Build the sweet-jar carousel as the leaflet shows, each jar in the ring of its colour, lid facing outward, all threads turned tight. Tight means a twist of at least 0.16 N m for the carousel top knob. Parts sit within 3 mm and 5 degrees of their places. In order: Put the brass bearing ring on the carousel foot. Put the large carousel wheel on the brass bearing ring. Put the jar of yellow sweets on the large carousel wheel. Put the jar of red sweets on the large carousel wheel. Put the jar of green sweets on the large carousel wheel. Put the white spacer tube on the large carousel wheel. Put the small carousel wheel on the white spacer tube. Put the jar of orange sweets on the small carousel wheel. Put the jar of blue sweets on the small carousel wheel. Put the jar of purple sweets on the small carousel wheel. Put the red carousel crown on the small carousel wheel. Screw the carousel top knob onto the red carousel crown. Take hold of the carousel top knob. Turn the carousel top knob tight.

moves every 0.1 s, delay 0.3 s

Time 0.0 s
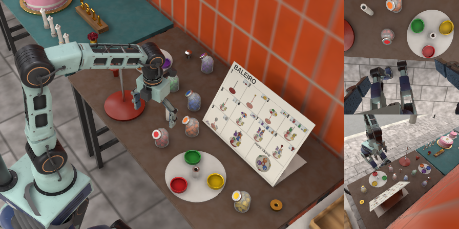C548 R483791508500600500582500443138e406698472

hold
R508503496501501499500
R521509489502502499500
R535515482504502498500
R547520476505503496500
R551522473506505495500
R553523472507505494500
R555523472508506493500
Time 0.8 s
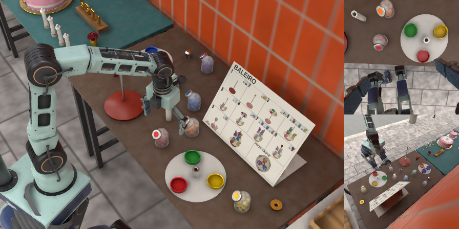C548 R497797500504600505580500440138e414700474

R554523472508506492460
R554523472508506492460
R553522472508506492460
R553522473507506491460
R553523473507507491460
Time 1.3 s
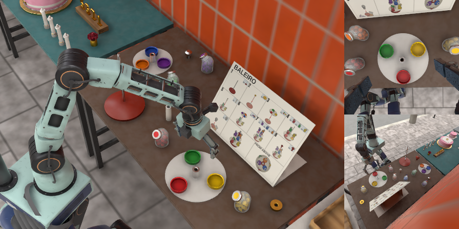C548 R523809487514598517574501433132e430705475

R554524473507507491469
R554523473507506491500
R554523474507506491500
R553524474506506492500
R554525473505506492500
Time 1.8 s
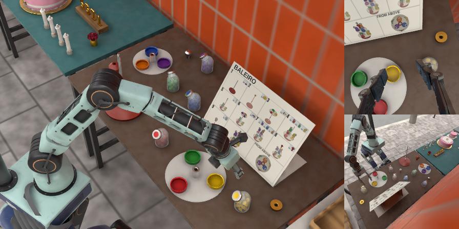C548 R555822470531591528565501424068e456720466

R553525474505505492500
R546523479504504493500
R535520486503503495500
R522513493
R509505497501501498500
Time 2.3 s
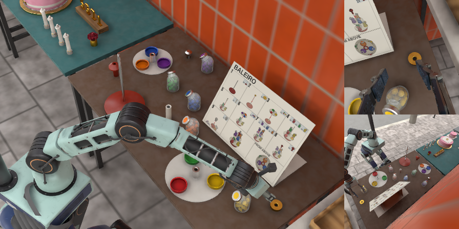C548 R580835457543584532559501419068e470738456

hold
hold
hold
hold
hold
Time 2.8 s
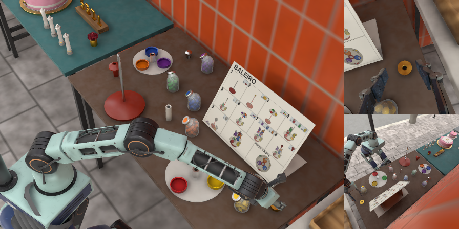C548 R588839454547582533557500418068e476750451

R501499501
hold
hold
R501502500
R503510500
R505520500
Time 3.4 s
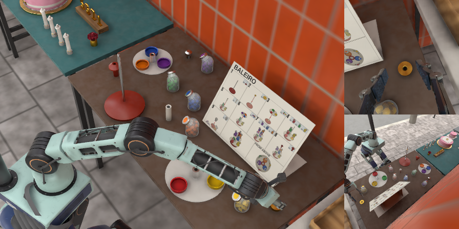C548 R588839454547582533557500418068e476750451

R507528502500500499500
R509530505
R508525506
R506517504
R503509502
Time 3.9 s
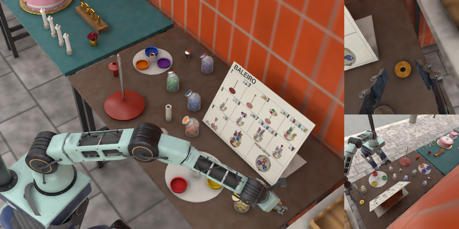C548 R590848455547582533558500418068e479756451

hold
hold
R500499500500500500464
hold
hold
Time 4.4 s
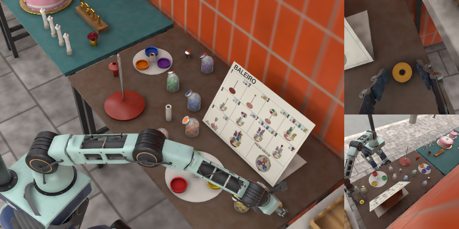C548 R593855457547582533557500418068e481763451

hold
hold
hold
hold
hold
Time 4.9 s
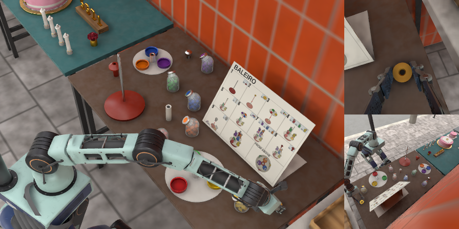C548 R593855457547582533558500418042e481763451

hold
hold
R500501499
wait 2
R500499499
R500495499e500494503
R500487500e501486503
R500479501e500480501
R500475500e499477500
R500472500e499475500
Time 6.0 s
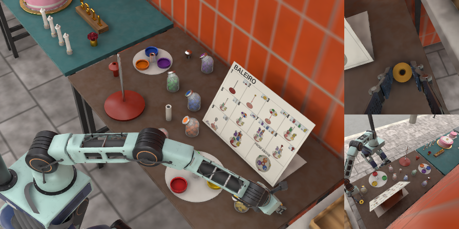C548 R593852456547582533558500418042e481760452

R500473500e499476500
R500479500e500479500
R500481500e500480500
R500479500e500478500
R500477500e500478500
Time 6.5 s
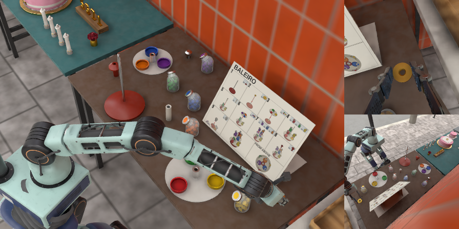C548 R593839456547582533558500418042e481747452

R500477500e500478500
R500479500e500479500
R500479500e500479500
R500480500e500479500
R500482500e500480500
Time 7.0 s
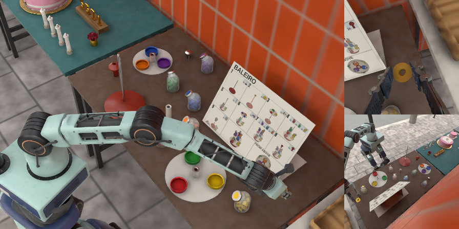C548 R593828456547582533558500418042e481738452

R500486500e501484499
R500493500e499491499
hold
hold
hold
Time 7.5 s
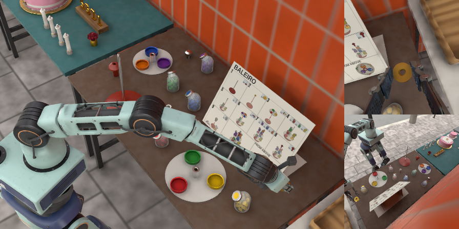C548 R593819456547582533558500418042e481727452

hold
R500485500
R500473500
R496471503500498500500
R490480509500496500500
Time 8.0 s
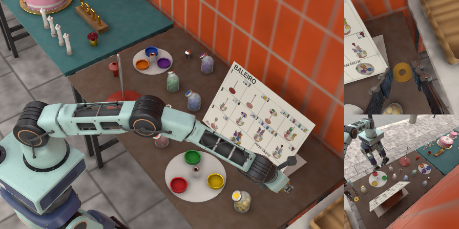C548 R593819457547582533557500418042e481727452

R479484519500493500500
R467484529500490500500
R459484535500488501500
R455485539500485501500
R454485540500483501500
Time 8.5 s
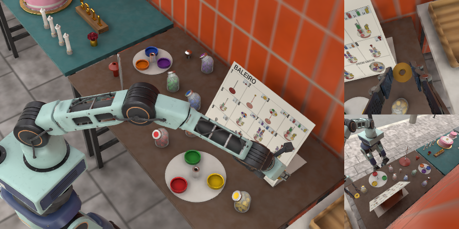C548 R584806464545581537565499424042e475711453

R454486540500483501500
R453486541500482501500
R453487541500481501500
R454487540501481501500e484481510
R454487540501480501500
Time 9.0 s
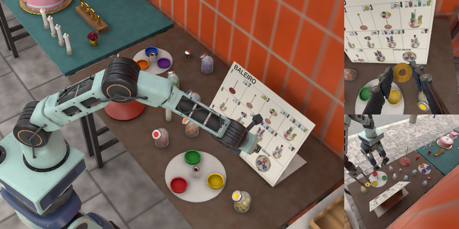C548 R562799484534582547582499443042e466696456

R454487540500480501500
R453487540500479501500
R454488539500480501500
R454488540500480501500
R453487540501479500500
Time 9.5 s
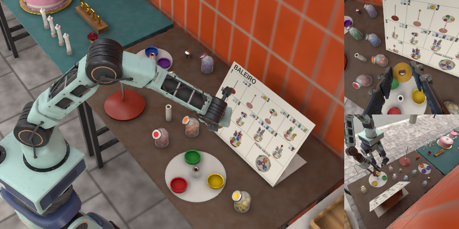C548 R534791508512582556598499480042e454683462

R453487540501479500500
R455488539500480501500
R454488539500480501500
R454488540500480500500
R454488539501480500500
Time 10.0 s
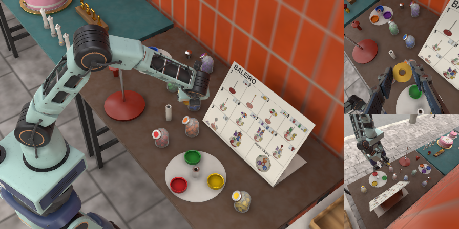C548 R511785528492582557599499515042e448678466

R454489539500481501500
R454489539500482501500
R455489539501482500500
R454489539501483500500
R453489539500484501500
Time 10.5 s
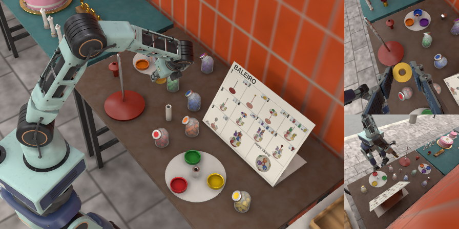C548 R486779550472582550587500550042e443675474

R453490540500485501500
R455492539501486500500
R458493537501488500500
R464497530501491500500
R474502522501494500500
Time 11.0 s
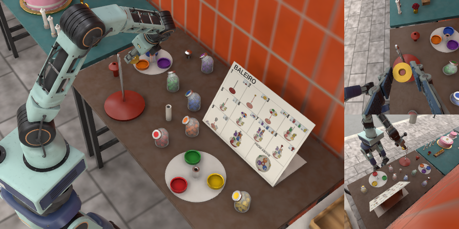C548 R458773574457582538566500575042e440676486

R487502511
R496500504
R500499500
hold
R501501499
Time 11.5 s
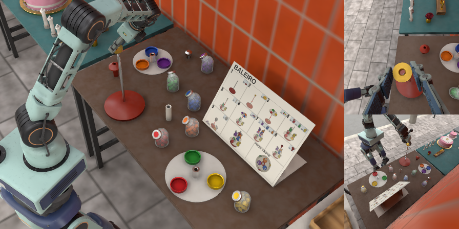C548 R446773584453582534558499582042e439677492

R503504498499500501500
R505507497499499501500
R504509498
R501510499
R500510500
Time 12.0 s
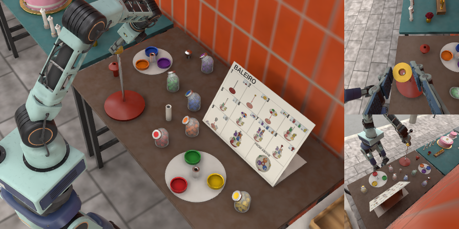C548 R447775583453582533558500582042e440678492

R500510500
R500510500
R501513499
R501517499
R501522499
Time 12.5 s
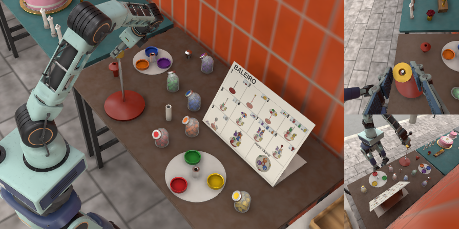C548 R447781583452581533557500582042e443680494

R502533498
R502539498
R502543498
R502545498
R502545498
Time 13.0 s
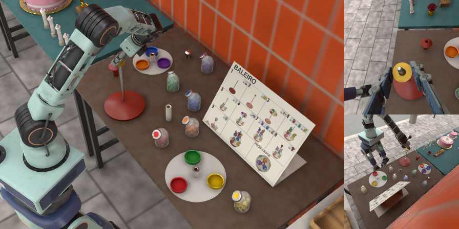C548 R447792583452581533557500582042e447684496

R502545498
R502545498e515525513
R502545498e513526513
R502544498500501499500e515528510
R502543498e513528511
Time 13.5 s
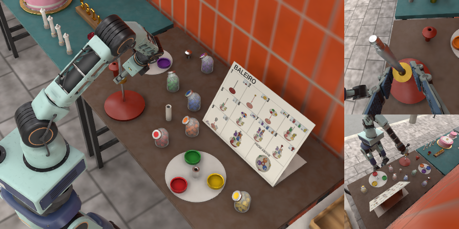C548 R447817583451581533557501582042e458697502

R502539498
R502533498
R502524498
R502516498
R502508498
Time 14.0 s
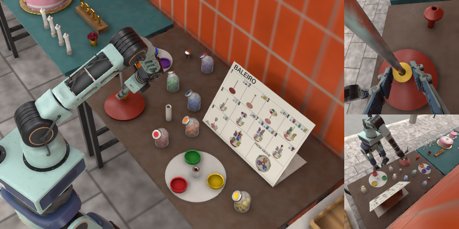C548 R447840583452581533557501582042e465713508

hold
hold
R500500500500500500500
hold
hold
hold
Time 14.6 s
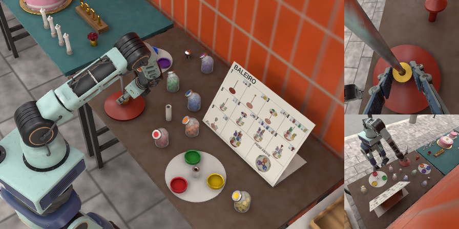C548 R447846583452581533557500582042e468719510

R500499500500500500516
hold
hold
hold
R501499499
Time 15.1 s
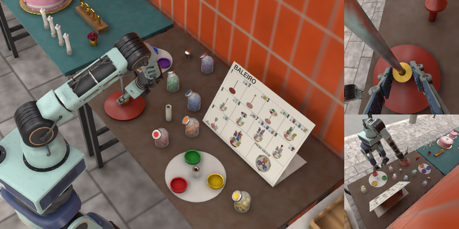C548 R447846583452581533557500582048e468719510

R509493494
R519485486
R526480479499503499500
R528478473499506500500
R530479466500509500500
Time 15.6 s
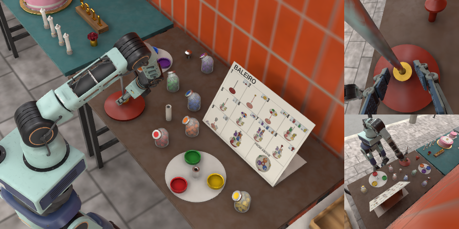C548 R449845582452581533557500582058e468718508

R533480459500511500500
R534481454499513500500
R534482452499515500494e495476461
R534484452499516500500
R534485452499517500500
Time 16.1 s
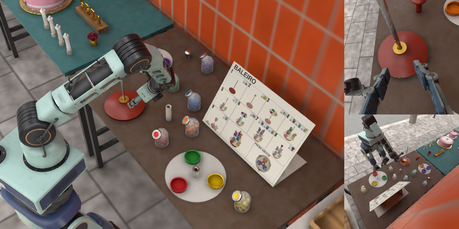C548 R465833566458582539568500574058e469706492

R534488450499517500500
R535491450499517500500
R535496450499517500500
R535499450499517500500
R534502450499517499500
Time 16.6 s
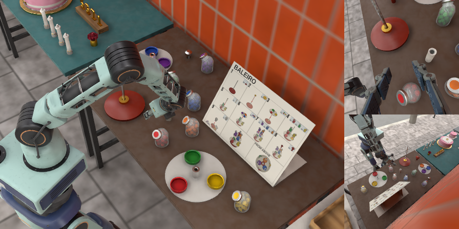C548 R485824536474583550589500546052e465694466

R534505451499517499500
R535509450499516500500e502507478
R534512451499515500500e504510481
R533514454499513500500
R531515458499511500500
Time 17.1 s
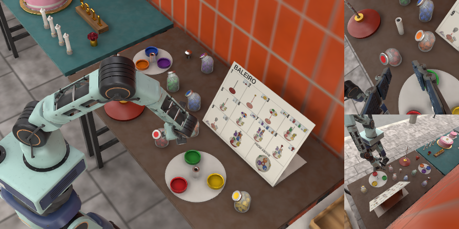C548 R504825508492584554599500515052e464695450

R524516469499508500500
R516517482499505499500
R508511492
R502504497500501500500
hold
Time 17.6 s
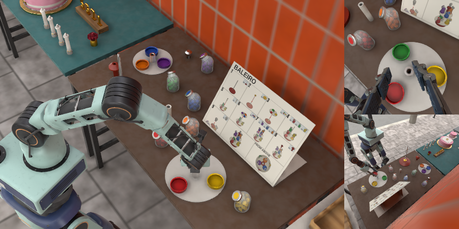C548 R519833487502584554600501495052e468703442

R500500501
R500501501
R500508502500500499500
R500518504
R501527508
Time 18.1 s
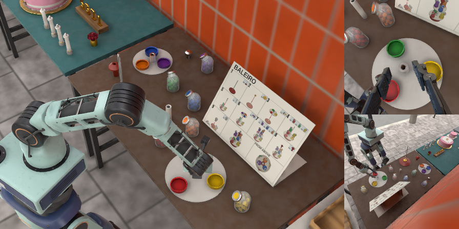C548 R520835485503584554600501494052e468704441

R501530511
R501527511
R500519508
R500511504
hold
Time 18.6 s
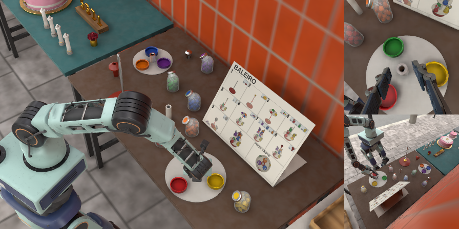C548 R521847489503584554600500494052e474715441

hold
R500500500500500500464
R500500500
hold
hold
